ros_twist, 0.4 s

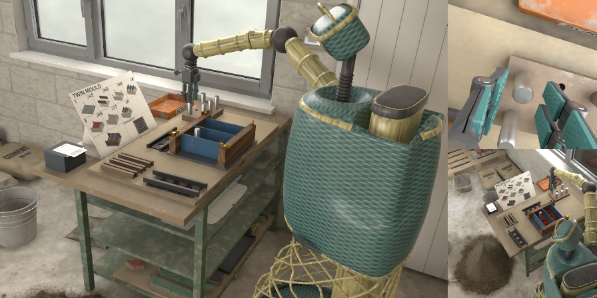R 967 -309 879, 0 0 -100, 19 -98 0, 44. Base. Camera -481 1338 1654, 54 -72 -43, -79 -61 5

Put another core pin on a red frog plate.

twist: {linear: {x: 0.001, y: 0.000, z: -0.070}, angular: {x: 0.00, y: 0.00, z: 0.00}}
gripper: {position: 0.044}
cmd_vel: {linear: {x: 0.000, y: 0.000}, angular: {z: 0.000}}
